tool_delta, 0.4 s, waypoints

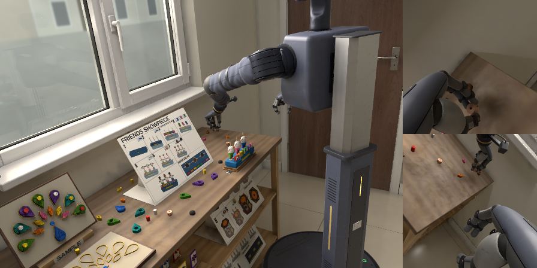R 400 581 1711, 0 100 0, -97 0 23, 37, tips 15 21 124, 24 73 125, 6 73 125, -10 40 66, -21 40 59. L 18 658 1750, 1 100 -1, 63 -2 -78, 11, tips 15 -33 124, 23 -58 125, 6 -60 125, -10 -42 57, -22 -41 51. Base. Camera 1443, -4 36 93, 99 10 0

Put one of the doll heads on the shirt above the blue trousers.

R501500499500500500499t500500500i500500500m500501500r500500500l500500500 L473582449487501552489t500491498i500503499m500506498r500499499l500500500 B500500500
